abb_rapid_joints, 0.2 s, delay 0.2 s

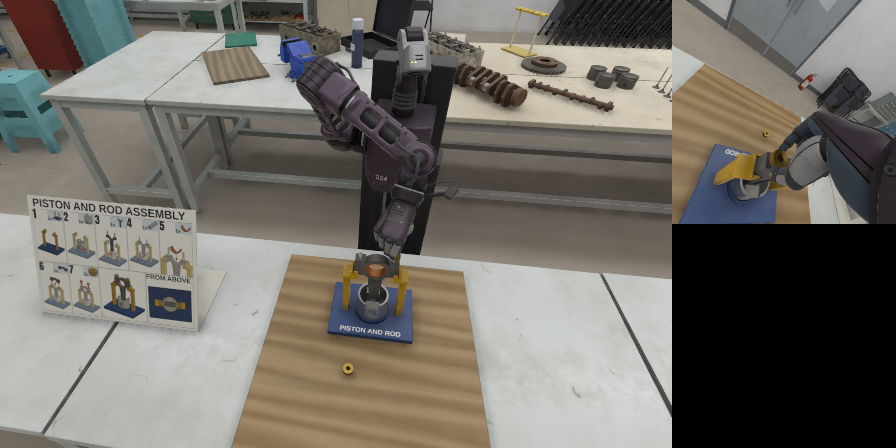R joints 139 2 -119 98 100 -68 101, 476 73 231, -1 0 -100, 98 -22 -1, 12, tips 11 22 104, 13 56 106, 6 37 55, -8 33 50, -18 33 46. Torso joints 559. Base. Camera 998 111 789, -70 -23 -68, -30 95 0
MoveAbsJ [138.8,2.1,-118.9,98.4,100.0,-68.3,100.5], vmax, fine, tool0;
g_MoveTo 11.7;
Set_thumb [11.1,22.1,104.1];
Set_index [12.5,56.2,105.8];
Set_middle [5.7,36.6,55.5];
Set_ring [-8.1,33.0,50.3];
Set_little [-18.0,32.8,45.5];
Set_torso [558.9];
Set_base [0.0,0.0,0.0];

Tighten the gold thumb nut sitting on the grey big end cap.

MoveAbsJ [129.2,18.3,-110.8,103.4,96.3,-50.8,52.2], vmax, fine, tool0;
g_MoveTo 16.0;
Set_thumb [12.0,19.9,104.1];
Set_index [12.5,59.7,104.8];
Set_middle [5.7,36.6,58.6];
Set_ring [-8.1,33.6,52.5];
Set_little [-18.0,32.8,46.7];
Set_base [0.0,0.1,0.0];
